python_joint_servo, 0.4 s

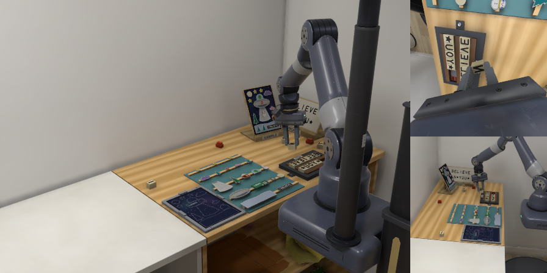R joints 28 48 80 -5 61 41, 463 -230 85, -17 1 -99, 90 41 -15, 28. Torso joints 516. Base. Camera -676 1090 844, 72 -57 -39, -62 -78 -1
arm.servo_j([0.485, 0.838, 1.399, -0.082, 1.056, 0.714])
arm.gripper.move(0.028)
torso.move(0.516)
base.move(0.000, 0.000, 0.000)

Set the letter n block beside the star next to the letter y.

arm.servo_j([0.667, 0.806, 1.497, -0.157, 1.024, 0.952])
arm.gripper.move(0.020)
